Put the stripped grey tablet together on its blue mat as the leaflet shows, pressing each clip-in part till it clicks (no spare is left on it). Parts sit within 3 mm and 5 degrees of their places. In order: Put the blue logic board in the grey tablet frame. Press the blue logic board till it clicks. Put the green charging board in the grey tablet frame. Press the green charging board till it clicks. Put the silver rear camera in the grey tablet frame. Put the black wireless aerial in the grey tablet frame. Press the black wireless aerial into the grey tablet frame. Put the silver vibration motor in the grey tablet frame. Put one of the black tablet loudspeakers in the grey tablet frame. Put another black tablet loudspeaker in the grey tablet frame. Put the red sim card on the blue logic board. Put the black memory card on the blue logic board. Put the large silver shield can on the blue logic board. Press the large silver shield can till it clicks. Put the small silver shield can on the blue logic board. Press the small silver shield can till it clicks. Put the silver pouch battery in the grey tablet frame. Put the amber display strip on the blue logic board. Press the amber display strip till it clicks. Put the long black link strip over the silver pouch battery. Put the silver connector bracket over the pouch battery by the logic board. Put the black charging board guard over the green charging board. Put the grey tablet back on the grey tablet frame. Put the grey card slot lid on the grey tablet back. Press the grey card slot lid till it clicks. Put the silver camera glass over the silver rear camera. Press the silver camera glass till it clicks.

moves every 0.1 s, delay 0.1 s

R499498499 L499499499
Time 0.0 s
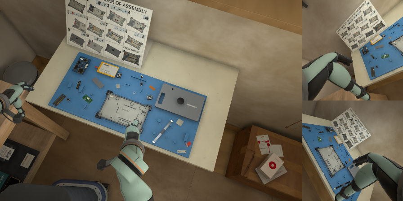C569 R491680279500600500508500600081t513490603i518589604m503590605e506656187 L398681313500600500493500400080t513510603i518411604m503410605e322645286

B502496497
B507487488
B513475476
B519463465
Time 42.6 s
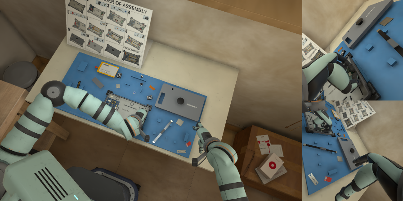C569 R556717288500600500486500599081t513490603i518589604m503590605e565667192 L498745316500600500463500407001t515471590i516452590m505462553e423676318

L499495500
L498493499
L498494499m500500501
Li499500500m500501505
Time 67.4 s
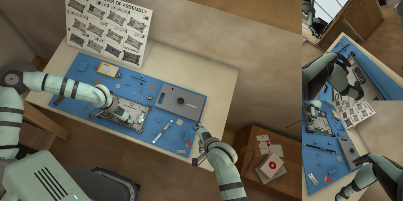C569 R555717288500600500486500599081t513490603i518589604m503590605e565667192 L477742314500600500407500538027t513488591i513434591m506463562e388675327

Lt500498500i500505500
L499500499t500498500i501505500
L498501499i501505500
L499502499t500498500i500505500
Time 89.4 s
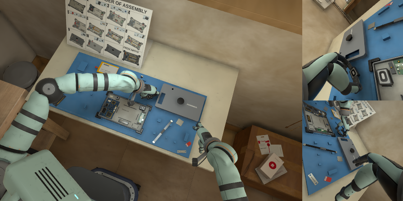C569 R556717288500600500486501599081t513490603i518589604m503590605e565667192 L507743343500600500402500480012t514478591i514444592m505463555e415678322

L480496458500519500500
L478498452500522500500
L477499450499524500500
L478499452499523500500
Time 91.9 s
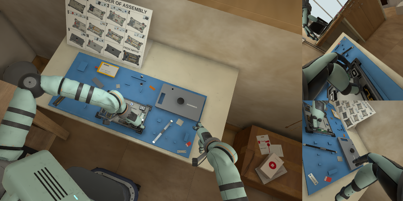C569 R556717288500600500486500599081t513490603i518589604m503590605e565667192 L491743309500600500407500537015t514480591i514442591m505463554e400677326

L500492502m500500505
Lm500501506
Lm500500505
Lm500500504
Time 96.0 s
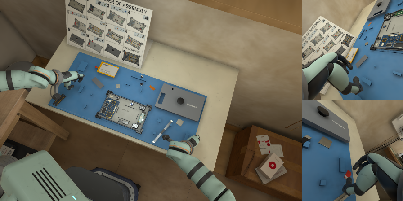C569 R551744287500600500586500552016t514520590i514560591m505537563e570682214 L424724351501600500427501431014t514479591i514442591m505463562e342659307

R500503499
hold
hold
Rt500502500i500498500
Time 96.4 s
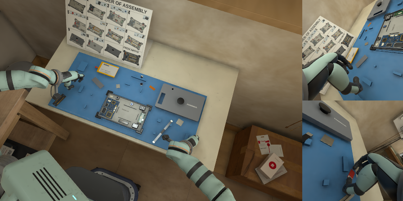C569 R551747288500600500586500552016t514520590i514559591m505537563e570683214 L424724351500600500427501431014t514479591i514442591m505463562e342659307

Rt500505500i500495500
hold
R499499499i500496500
Rt500499500i500499500
Rt500503498i501495498m500500498
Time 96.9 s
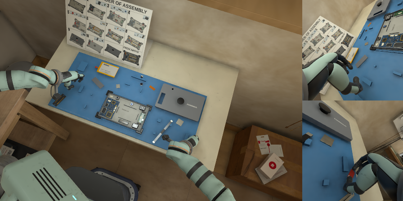C569 R551747288500600500586500552011t514523591i514556592m505537563e570683215 L424724351500600500427501431014t514479591i514442591m505463562e342659307

Rt501507497i502491496m500500497
Rt501510496i502490496
Rt502511496i502489496m500500497
R500496499t501511496
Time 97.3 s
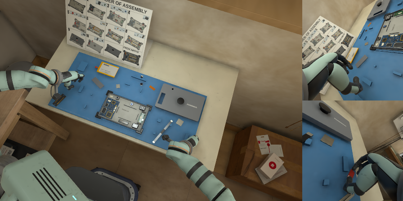C569 R551747288500600500586500552011t514522590i515555591m505537559e570683215 L425724351500600500427500431014t514479591i514442591m505463562e342659307

R500493499m500500497
R499491499i501489495
R499491499
R499493499m500500498
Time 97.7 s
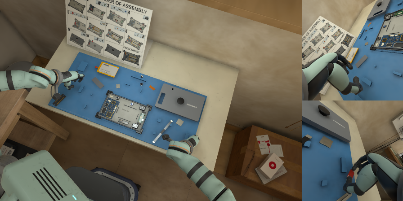C569 R551744288500600500586500552001t515529588i516548589m505537557e570682214 L425724351500600500427500431014t514479591i514442591m505463562e342659307

Rt501507498i501495499m500500498
Rm500500498
R500499500t499495504i499501505m500500507
Rt499498503i499500504
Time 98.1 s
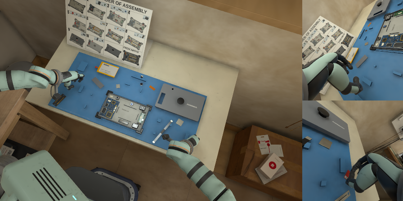C569 R551743288500600500586500552000t515533588i516544589m505536556e570682214 L425724351500600500427500431014t514479591i514442591m505463562e342659307

Rt500501502i500498502
Rt500499501i500501500
R500496498t500493501i499509500
R502492496t499487501i498515500
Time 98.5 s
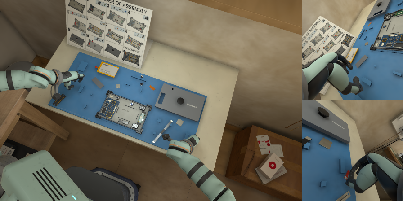C569 R551743288500600500586500552000t515532590i516545592m505537562e570682214 L425724351500600500427500431014t514479591i514442591m505463562e342659307

R502492496t499489500
R500496497
hold
hold
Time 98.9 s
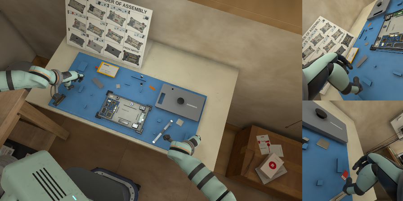C569 R552742287500600500586500552015t514520590i514559592m505537562e570680212 L425724351500600500427501431014t514479591i514442591m505463562e342659307

R500503502500499500500
R499508503500498500500
R499510502
R499509501
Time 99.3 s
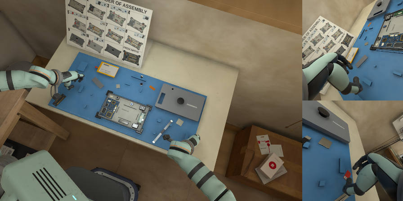C569 R552744288500600500585500553016t514520590i514559592m505537562e570682213 L425724351500600500427500431014t514479591i514442591m505463562e342659307

R499507500
R500504500
hold
R499501499
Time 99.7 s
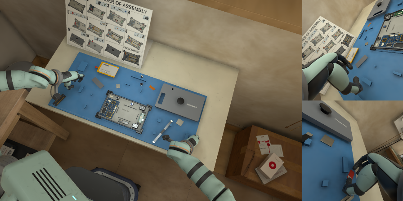C569 R552747288500600500585500553016t514520590i514558591m505537562e570684214 L424724351501600500427501431014t514479591i514442591m505463562e342659307

Ri500501501
Rt501505500i501496501
hold
Ri500496501
Rt500500501i499500500
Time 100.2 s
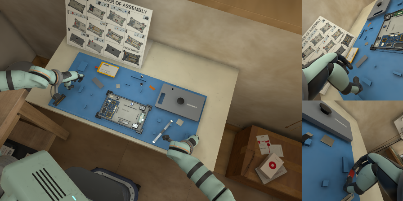C569 R552747288500600500585500553011t514522590i515556591m505537562e570684214 L424724351500600500427500431014t514479591i514442591m505463562e342659307

Rt500502499i500497499m500500499
Rt500506497i501493497m500500497
Rt501509496i502490496
Rm500500497
R500499499t501510496i502489496m500500497
R500496499
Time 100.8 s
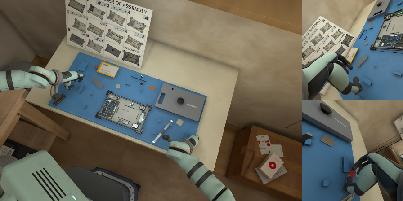C569 R552747288500600500585500553011t514523590i515556591m505537559e570684214 L424724351501600500427501431014t514479591i514442591m505463562e342659307

R499493499m500500497
R499490499
R500491499
Rm500500498
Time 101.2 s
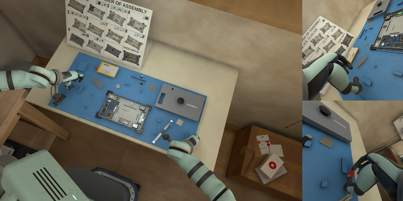C569 R552744288500600500585500553011t514523590i515556591m505537555e570682214 L425724351500600500427500431014t514479591i514442591m505463562e342659307

hold
hold
Rm500501499
R499497499500499500500
R498493499500497500500
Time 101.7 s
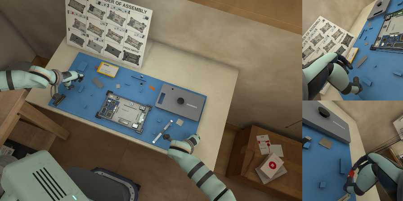C569 R552744288500600500585500553011t514523590i515556591m505537553e570682214 L425724351500600500427500431014t514479591i514442591m505463562e342659307

R497490500500495500500
R494492501501490500500
R492496502501485500500
R491498502500482500500
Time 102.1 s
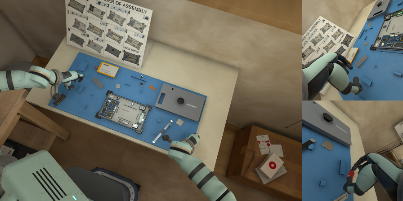C569 R550741289500600500580500561012t514523590i515556591m505538553e570681212 L425724351500600500427501431014t514479591i514442591m505463562e342659307

R490499502500481500500
R490499503500482500500
R490499503500482500500
R489498503500481501500
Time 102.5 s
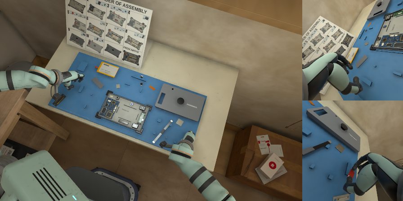C569 R546741290500600500560500580012t514523590i515556591m505538553e570680209 L425724351500600500427500431014t514479591i514442591m505463562e342659307

R486498504500482501500
R472498509501487500500
R458499515501492500500
R450499518e496518548
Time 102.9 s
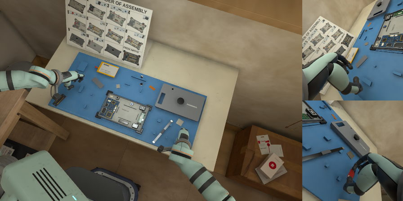C569 R536741294500600500537500593012t514523590i515556591m505538553e570684215 L425724351500600500427501431014t514479591i514442591m505463562e342659307

R448498518
R448498518500500500500
R449498517
R449498517
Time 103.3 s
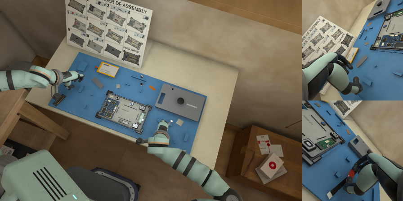C569 R517741302500600500535500594012t514523590i515556591m505538553e567689233 L425724351500600500427500431014t514479591i514442591m505463562e342659307

R449498517
R449498518
R449498518
R449498517
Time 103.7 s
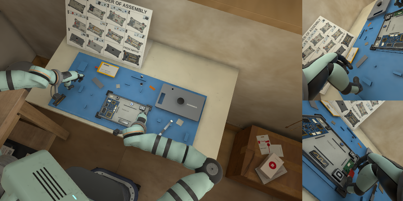C569 R492741312500600500535500594012t514523590i515556591m505538553e549692262 L424724351500600500427500431014t514479591i514442591m505463562e342659307

R449498517
R449498517
R450499517
R454499515
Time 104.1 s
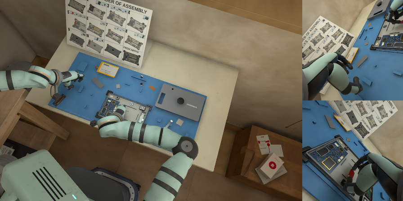C569 R472741320500600500535500594012t514523590i515556591m505538553e534692274 L424724351500600500427500431014t514479591i514442591m505463562e342659307

R459499514
R473503509
R487506504
R497504501
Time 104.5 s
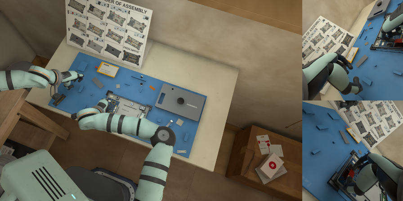C569 R454742326501600499535500594012t514523590i515556591m505538553e517692282 L424724351501600500427501431014t514479591i514442591m505463562e342659307

R500501499
hold
hold
R502500499
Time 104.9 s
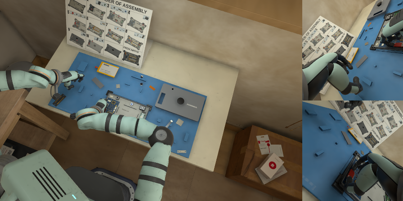C569 R453744327500600500535500594012t514523590i515556591m505538553e516694282 L424724351501600500427501431014t514479591i514442591m505463562e342659307

R503502499
R503503498
R502502498
hold
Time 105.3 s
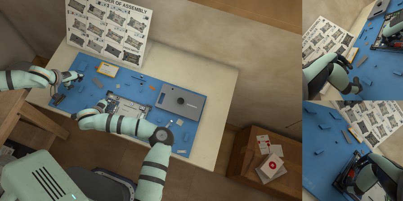C569 R454745327500600500535500594012t514523590i515556591m505538553e517695282 L424724351501600500427501431014t514479591i514442591m505463562e342659307

Rt501508497i501492497
Rt500503499i500497499
Rt500499500i500501500
R500496499t500498500
R501491498i500501500
R503488498t500499500i500501500m500499502
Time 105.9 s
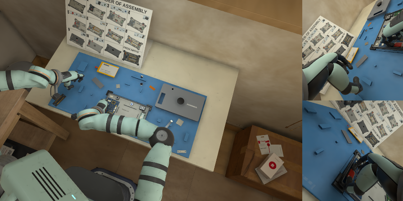C569 R454745327500600500535500594013t514522590i515556591m505538553e517694282 L424725351501600500427500431014t514479591i514442591m505463562e342659307

R504488497m500500505
R503492497i499501500m500500505
Rm500500505
R501498499m500499504
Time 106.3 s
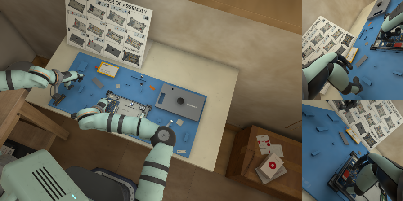C569 R455741326500600500535500594014t514521590i514557591m505537558e518692282 L424724351501600500427501431014t514479591i514442591m505463562e342659307

Rm500499504
hold
hold
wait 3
R501498497 L500498497 B501500500
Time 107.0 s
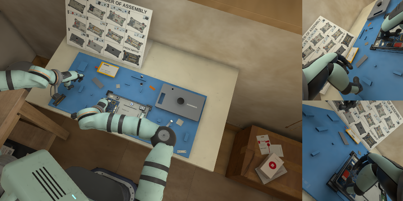C569 R455741326500600500535500594014t514521590i514558591m505536562e518691282 L424724351501600500427501431014t514479591i514442591m505463562e342659307

R500498494 L499498494 B504500500
R498499492 L498499492 B507500500
R497500491 L498499491 B510500500
R497499489 L497499490 B511500500
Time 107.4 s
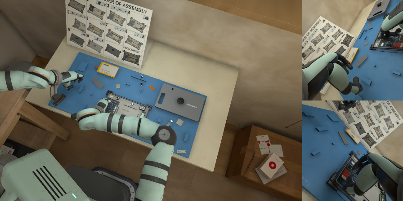C569 R455741326500600500535500594014t514521590i514558591m505536562e519691283 L424724350501600500427501431014t514479591i514442591m505463562e341659308

R497499490 L497499490 B510500500
R498498491 L498498491 B508500500
L499497493 B505500500
hold
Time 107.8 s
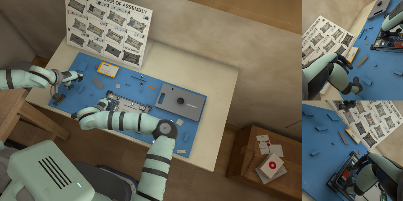C569 R455741326500600500535500594014t514521590i514558591m505536562e520690288 L424725351501600500427501431014t514479591i514442591m505463562e340659310

hold
R500498498
hold
hold
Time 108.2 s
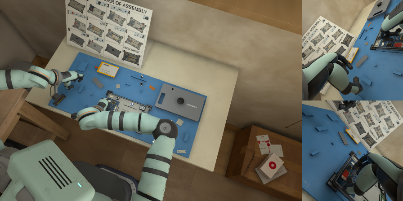C569 R455741326500600500535500594014t514521590i514558591m505536562e520690288 L424724351501600500427501431014t514479591i514442591m505463562e340659310

R504494503500498500500t500503500i500497500
R509489508500494500500t500505500i500496500
R518492518500488500500i500496500
R527497528500482500500i500496500
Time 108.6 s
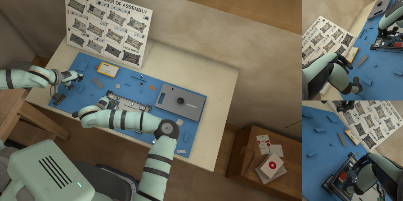C569 R457739328500600500531500595010t514523590i514555591m505536562e522690287 L424724351501600500427501431014t514479591i514442591m505463562e340659310

R532499534500479500500t500502500i500496500
R534499537501477500500i500496500
R534498537501476500500t500502500i500495500
R534498537501477501500t500502500
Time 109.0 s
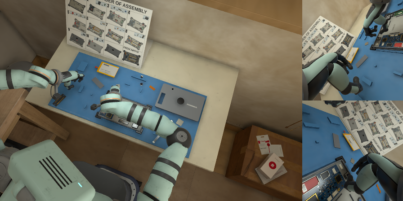C569 R472738345501600499496501600004t514527590i515550591m505536562e536698280 L424724351501600500427501431014t514479591i514442591m505463562e340659310

R534499537501477501500t500503500i500498500
R534499537501477500500t500503500
R534498537501477500500t500500499i500499500
R533499536501477501500t501503498i501495498m500500499
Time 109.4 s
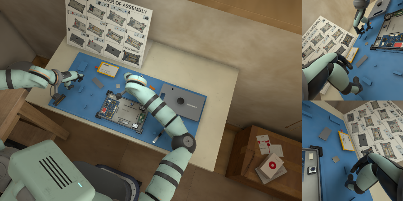C569 R487738361501600499462501593000t514529591i515548592m505536562e535700280 L424724351501600500427501431014t514479591i514442591m505463562e340659310

R529500533501480501500t501500500i500499500m500501500
R523503526501484500500t501504498i501497498m500500499
R513508513501490500500t500501501i500502501m500500501
R504511503501496500500
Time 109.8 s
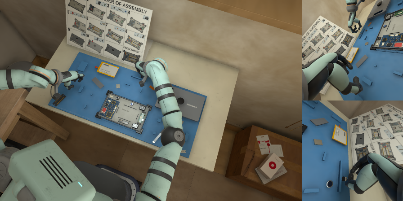C569 R499740374499600499438500579000t515531589i516545590m506537562e523699286 L424724351501600500427500431014t514479591i514442591m505463562e340659310

R501507499501499499500
hold
hold
hold
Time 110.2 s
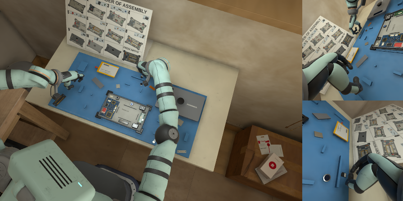C569 R499743375500600500437500577000t515531590i516547592m505536563e522700286 L424724351501600500427501431014t514479591i514442591m505463562e340659310

hold
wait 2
R500498497
hold
hold
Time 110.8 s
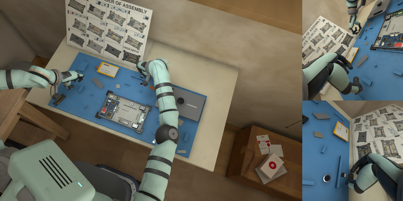C569 R499743375500600500437500577000t515531590i516547592m505536563e522700286 L424724351501600500427501431014t514479591i514442591m505463562e340659310

R499504495
R499509494500500501500
R500509495
R501507497
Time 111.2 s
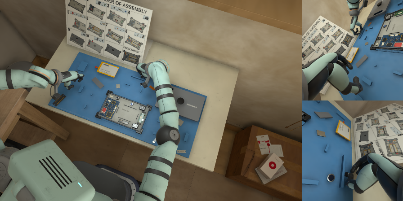C569 R499746374500600500437500577000t515531590i516547592m505536563e524703285 L424724351501600500427501431014t514479591i514442591m505463562e340659310

R505503496
R509501494i499501501
R512501494
R513501494t500499501
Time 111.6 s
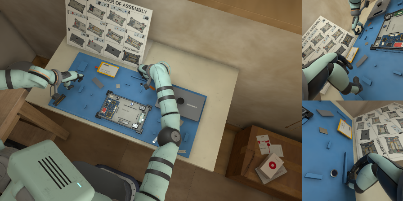C569 R501747373500600500437500577000t515532590i516547591m506536563e525703284 L424724351501600500427501431014t514479591i514442591m505463562e340659310

R514501494
R514501494
R513501494
R513501494
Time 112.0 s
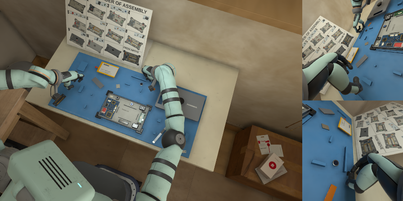C569 R507747371499600500437499577000t515532590i516547591m506536563e530704282 L424724351501600500427501431014t514479591i514442591m505463562e340659310

R512501494i499502502
R511500494
R508495495
R503490497
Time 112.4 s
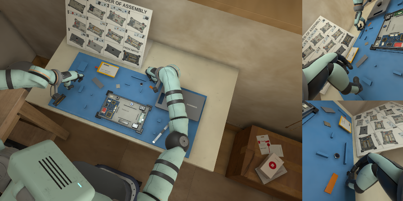C569 R511746369500600500437500577000t515531591i515548592m506536563e533705280 L424724351501600500427501431014t514479591i514442591m505463562e340659310

R501486499
R500486498i500499499
hold
R500496498
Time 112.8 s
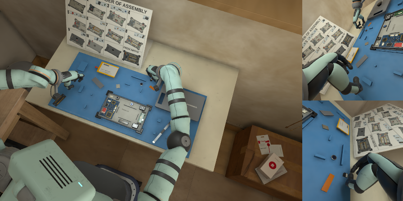C569 R511742369500600500437500577000t515531591i515548592m506536563e533703280 L424724351501600500427501431014t514479591i514442591m505463562e340659310

hold
hold
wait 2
R501498497500507500500t500495500i499505500
R501498497500516500500t500493500i499507500
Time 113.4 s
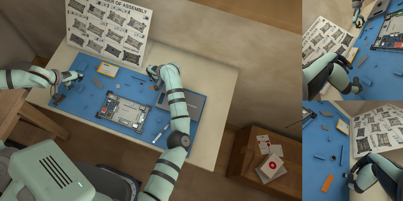C569 R511742369500600500438500578000t515531591i515548592m506536563e534703280 L424724351501600500427501431014t514479591i514442591m505463562e340659310

R500498497500527500500
R500499497500536500500e514492493
R501499496501540500500
R500498496501542500500
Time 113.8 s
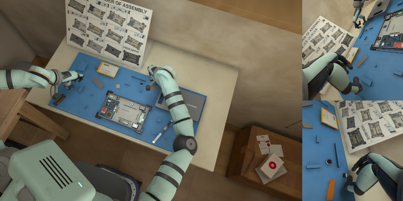C569 R511742369500600500478500598008t515525591i514555592m506536563e541700276 L424724351501600500427501431014t514479591i514442591m505463562e340659310

R500497497500542500500
R500498497500538500500
R500500498500528500500
R500501498500517500500
